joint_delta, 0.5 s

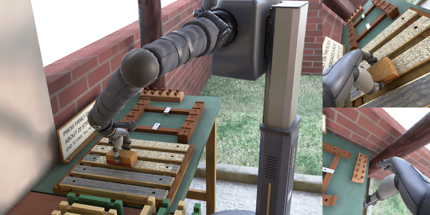R joints 45 70 -37 144 56 -91 62, 407 -252 285, 0 0 -100, 100 0 0, 96, tips 15 -12 123, 21 106 124, 4 106 125, -13 107 122, -28 104 102. L joints 33 88 -76 104 128 -37 -93, 330 388 41, 1 1 -100, -28 96 0, 48, tips 11 -14 124, 24 -76 125, 7 -77 125, -10 -43 56, -22 -42 51. Torso joints 775. Base. Camera -424 1211 691, 52 -76 -39, -83 -55 -5

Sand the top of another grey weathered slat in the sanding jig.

R503496499499499495500500 L530647164739668750170485t509455486i498521495m499522493r500501500l500500500 B500500500
